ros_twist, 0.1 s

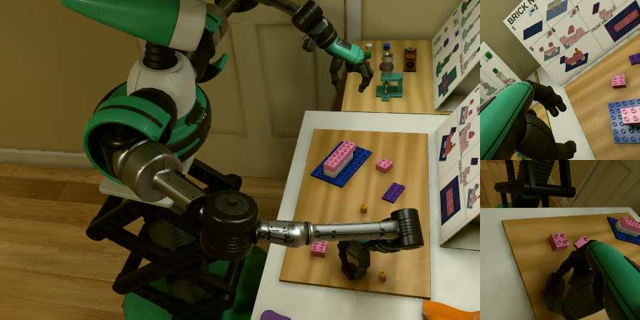R 510 -217 791, -12 -11 -99, -66 75 0, 16, tips 15 26 125, 16 70 125, 6 43 74, -10 40 66, -21 39 60. L 462 264 940, 1 -1 -100, -100 0 -1, 44, tips 15 -17 124, 24 -76 125, 7 -77 125, -10 -40 66, -21 -40 59. Base. Camera 578 -957 1743, -27 72 -64, 96 24 -14

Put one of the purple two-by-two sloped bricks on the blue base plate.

right_twist: {linear: {x: -0.003, y: 0.006, z: 0.058}, angular: {x: 0.00, y: 0.00, z: -0.04}}
right_gripper: {position: 0.001}
right_thumb: {thumb_x: 0.005, thumb_y: 0.044, thumb_z: -0.018}
right_index: {index_x: 0.005, index_y: -0.040, index_z: -0.014}
right_middle: {middle_x: 0.000, middle_y: 0.000, middle_z: -0.013}
right_ring: {ring_x: 0.000, ring_y: 0.005, ring_z: -0.011}
right_little: {little_x: -0.002, little_y: 0.000, little_z: -0.014}
left_twist: {linear: {x: 0.000, y: 0.000, z: 0.000}, angular: {x: 0.00, y: 0.00, z: 0.00}}
left_gripper: {position: 0.044}
left_thumb: {thumb_x: 0.000, thumb_y: 0.000, thumb_z: 0.000}
left_index: {index_x: 0.000, index_y: 0.000, index_z: 0.000}
left_middle: {middle_x: 0.000, middle_y: 0.000, middle_z: 0.000}
left_ring: {ring_x: 0.000, ring_y: 0.000, ring_z: 0.000}
left_little: {little_x: 0.000, little_y: 0.000, little_z: 0.000}
cmd_vel: {linear: {x: 0.000, y: 0.000}, angular: {z: 0.00}}
